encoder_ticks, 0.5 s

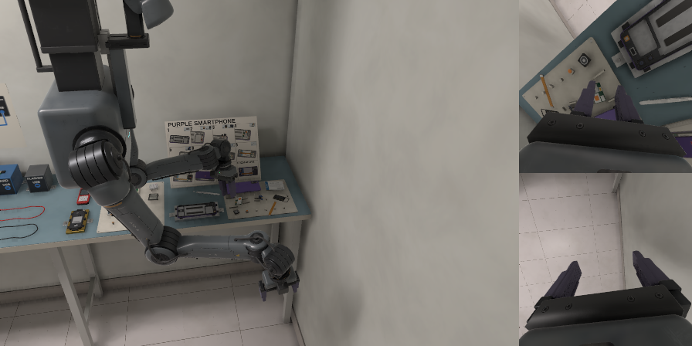R joints 18 -5 17 84 38 -99 34, 515 -317 56, 11 24 -97, 99 5 13, 94. L joints -1 -6 0 105 39 -99 6, 434 224 59, 13 -21 -97, -69 68 -23, 37. Torso joints 561. Base. Camera 239 -1137 1106, 19 80 -56, 98 -21 3
2249,1996,2237,3006,2480,919,2432,94,2042,1978,2052,3241,2495,920,2114,37,561,0,0,2048

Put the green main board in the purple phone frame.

2248,1997,2237,3006,2480,918,2432,94,2155,1930,2151,3105,2592,902,2256,37,561,0,0,2048
